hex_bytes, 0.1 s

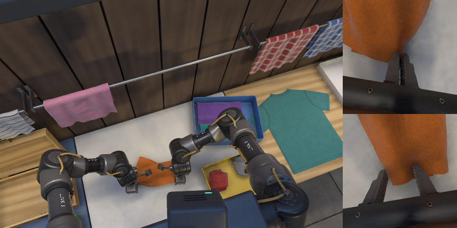R 37 1254 242, -4 100 -1, -9 0 100, 46. L -167 1260 205, 5 100 1, 9 0 -100, 5. Camera 1284, 0 91 42, 100 0 0

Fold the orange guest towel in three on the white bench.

8017F37D5800800800941800800800800800800F65
